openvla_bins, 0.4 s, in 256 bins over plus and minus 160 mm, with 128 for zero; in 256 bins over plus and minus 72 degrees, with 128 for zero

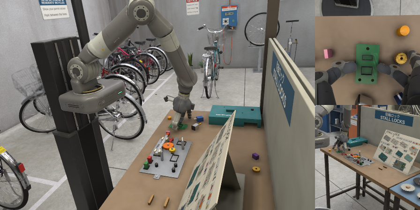R 115 111 1254, -11 87 48, 41 -40 82, 45, tips 0 -36 158, 30 102 173, 0 32 160, -30 116 165. Base. Camera 599, -10 -92 -38

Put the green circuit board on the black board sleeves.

128 122 126 128 128 128 50 128 128 128 128 127 128 128 128 128 128 126 130 128 128 128
